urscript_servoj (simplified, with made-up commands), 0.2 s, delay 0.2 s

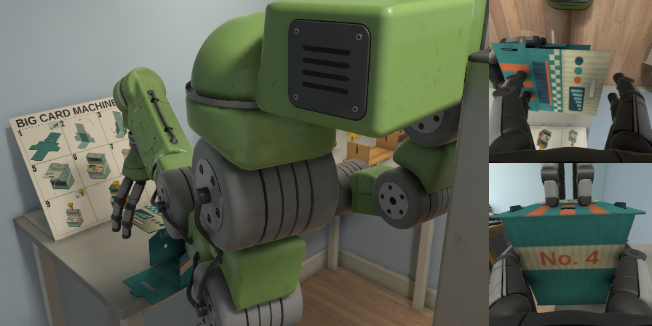R joints 12 15 46 9 132 -126 25, 557 -45 882, 0 100 2, 100 0 0, 112, tips 18 -66 148, 18 62 149, -18 61 149, -18 -65 148. L joints -20 16 81 17 62 -150 -9, 556 27 958, 0 -1 -100, 0 100 -1, 126, tips 18 74 147, 18 -75 146, -18 -75 146, -18 74 146. Torso joints 641. Base. Camera -232 519 1426, 67 -64 -37, -70 -72 -3
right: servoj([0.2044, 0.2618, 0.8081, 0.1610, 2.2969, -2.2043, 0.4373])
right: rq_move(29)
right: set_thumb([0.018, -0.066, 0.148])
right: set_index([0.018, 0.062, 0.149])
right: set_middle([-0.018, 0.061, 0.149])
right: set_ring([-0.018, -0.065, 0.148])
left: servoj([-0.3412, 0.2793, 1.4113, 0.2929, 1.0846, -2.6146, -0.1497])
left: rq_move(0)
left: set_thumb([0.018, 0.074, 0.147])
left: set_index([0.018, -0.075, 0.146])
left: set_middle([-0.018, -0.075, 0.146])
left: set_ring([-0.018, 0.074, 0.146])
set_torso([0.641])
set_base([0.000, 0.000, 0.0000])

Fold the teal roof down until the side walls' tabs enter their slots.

right: servoj([0.2179, 0.2419, 0.8217, 0.2057, 2.2948, -2.2208, 0.4846])
right: rq_move(22)
right: set_thumb([0.018, -0.068, 0.148])
right: set_index([0.018, 0.064, 0.149])
right: set_middle([-0.018, 0.063, 0.149])
right: set_ring([-0.018, -0.067, 0.149])
left: servoj([-0.3461, 0.2930, 1.4121, 0.2787, 1.0820, -2.6258, -0.1406])
left: rq_move(15)
left: set_index([0.018, -0.071, 0.147])
left: set_middle([-0.018, -0.072, 0.147])
set_torso([0.635])
set_base([0.000, 0.000, 0.0002])
